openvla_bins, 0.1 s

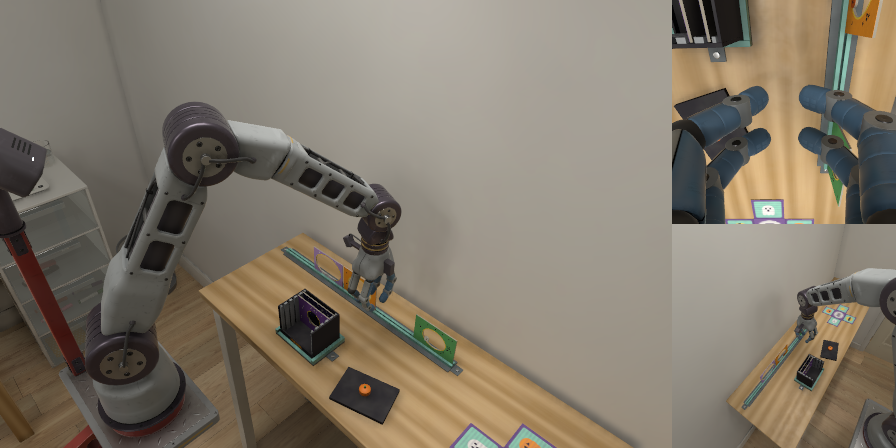R 82 171 1125, -1 81 58, 72 -40 57, 22, tips 18 -19 147, 18 19 146, -18 19 146, -18 -19 146. Camera 1767, -1 -81 -58

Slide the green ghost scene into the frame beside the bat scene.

145 130 125 128 128 128 44 128 128 128 128 128 128 128 128 128 128 128 128
